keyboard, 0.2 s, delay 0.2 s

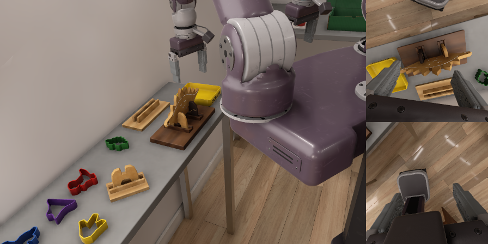R 315 369 963, -4 99 9, 85 -2 53, 94. L -22 428 943, 0 100 0, -81 0 -59, 94. Base. Camera 630, -6 54 84, 99 10 0

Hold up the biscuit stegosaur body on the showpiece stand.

R> a25 f11 s2 i4 q2 j3 L> a3 f1 q6
